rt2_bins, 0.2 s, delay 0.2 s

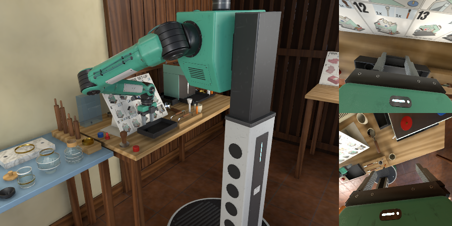R 546 -366 406, 0 0 -100, 0 -100 0, 110. L 470 98 42, 2 0 -100, 18 -98 0, 49. Base. Camera -677 891 628, 72 -60 -35, -65 -76 -2

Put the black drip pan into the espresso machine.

0 128 128 128 128 128 128 0 121 131 144 127 128 177 164 128 128 128
